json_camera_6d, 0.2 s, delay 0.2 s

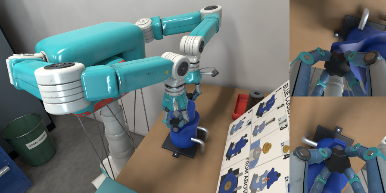R 108 89 605, 12 83 55, -64 -36 68, 30, tips 0 -22 122, 24 0 122, 0 21 122, -23 0 122. L 193 -4 728, 11 83 55, 50 43 -75, 32, tips 0 22 123, 22 0 123, 0 -23 123, -21 0 123. Base. Camera 596, -12 -83 -54
{"right": {"position": [0.108, 0.089, 0.605], "rotation": [-0.761, 0.431, -0.484, -0.637, -0.360, 0.681], "gripper": 0.030, "thumb": [0.000, -0.022, 0.122], "index": [0.024, 0.000, 0.122], "middle": [0.000, 0.021, 0.122], "ring": [-0.023, 0.000, 0.122]}, "left": {"position": [0.193, -0.004, 0.728], "rotation": [0.859, -0.360, 0.365, 0.500, 0.429, -0.752], "gripper": 0.032, "thumb": [0.000, 0.022, 0.123], "index": [0.022, 0.000, 0.123], "middle": [0.000, -0.023, 0.123], "ring": [-0.021, 0.000, 0.123]}, "base": [0.000, 0.000, 0.000]}

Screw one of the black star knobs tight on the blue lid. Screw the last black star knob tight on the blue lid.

{"right": {"position": [0.108, 0.088, 0.605], "rotation": [-0.973, -0.017, 0.231, 0.201, -0.560, 0.804], "gripper": 0.015, "thumb": [0.000, -0.004, 0.112], "index": [-0.007, 0.000, 0.104], "middle": [0.000, -0.006, 0.105], "ring": [0.008, 0.000, 0.103]}, "left": {"position": [0.193, -0.005, 0.728], "rotation": [0.917, 0.121, -0.379, -0.380, 0.548, -0.745], "gripper": 0.017, "thumb": [0.000, -0.004, 0.108], "index": [-0.012, 0.000, 0.101], "middle": [0.000, 0.010, 0.102], "ring": [0.011, 0.000, 0.102]}, "base": [0.000, 0.000, 0.000]}
